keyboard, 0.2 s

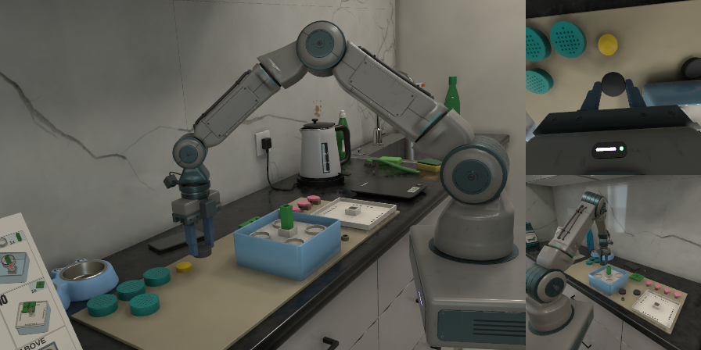R -172 427 1054, 0 100 0, 59 0 80, 42. Base. Camera 506, -2 25 97, 100 7 0

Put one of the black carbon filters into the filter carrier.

> d27 r32 w10 x11
